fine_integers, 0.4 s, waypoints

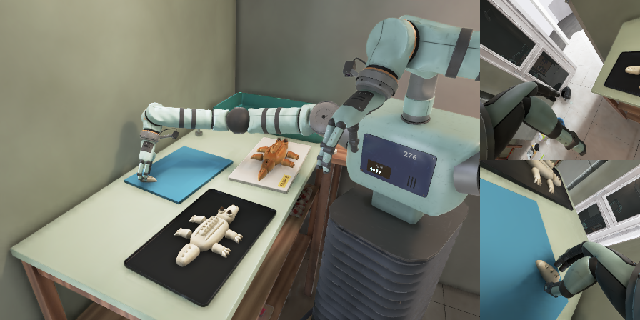R 518 -640 896, 13 -14 -98, 72 69 0, 31, tips 13 17 105, 18 60 106, 4 61 105. L 467 25 1215, 0 0 -100, -100 0 0, 81, tips 13 10 103, 18 -89 104, 3 -90 105. Base. Camera 936 278 1474, -60 -65 -47, -74 67 2
51811,-64006,89634,11666,27239,-1170,3134,1283,1673,10460,1754,6044,10564,357,6090,10533,46700,2523,121533,22217,-22194,-35,8060,1267,1031,10331,1783,-8904,10426,342,-8953,10525,0,0,0

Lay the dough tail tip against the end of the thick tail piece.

51875,-63976,88622,11659,27238,-1179,1843,1290,2402,10463,1752,5561,10564,359,5280,10529,46706,2539,121529,22215,-22192,-38,8060,1267,1031,10331,1783,-8904,10426,342,-8953,10525,2,-1,0
